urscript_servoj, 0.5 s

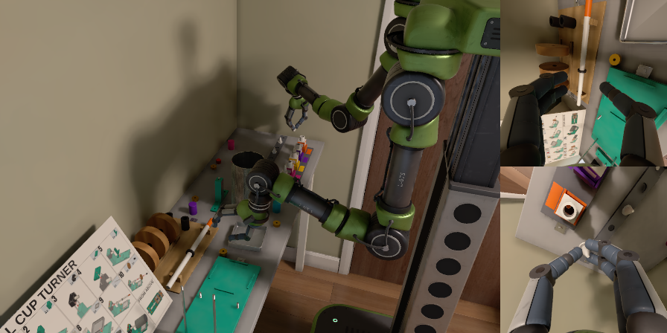R joints 37 24 79 -36 -108 -83, 469 -577 907, 10 2 -99, 79 60 9, 3, tips 0 -10 145, 12 11 146, -12 10 147. L joints -3 -8 119 0 -106 3, 507 201 929, 71 0 -71, -71 0 -71, 47, tips 0 33 145, 12 -31 147, -12 -31 147. Torso joints 684. Base. Camera 157 1104 1751, 25 -81 -53, -95 -30 2
servoj([0.6465, 0.4142, 1.3831, -0.6226, -1.8788, -1.4484]) # right
rq_move(249) # right
set_thumb([0.000, -0.010, 0.145]) # right
set_index([0.012, 0.011, 0.146]) # right
set_middle([-0.012, 0.010, 0.147]) # right
servoj([-0.0593, -0.1441, 2.0837, -0.0047, -1.8485, 0.0584]) # left
rq_move(159) # left
set_thumb([0.000, 0.033, 0.145]) # left
set_index([0.012, -0.031, 0.147]) # left
set_middle([-0.012, -0.031, 0.147]) # left
set_torso([0.684])
set_base([0.000, 0.000, 0.0000])

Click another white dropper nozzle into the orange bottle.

servoj([0.6528, 0.2499, 1.6562, -0.6234, -1.8491, -1.7080]) # right
rq_move(255) # right
set_thumb([0.000, -0.006, 0.144]) # right
set_index([0.012, 0.008, 0.145]) # right
set_middle([-0.012, 0.007, 0.146]) # right
servoj([-0.0595, -0.1424, 2.0813, -0.0048, -1.8483, 0.0583]) # left
set_index([0.012, -0.032, 0.146]) # left
set_middle([-0.012, -0.032, 0.146]) # left
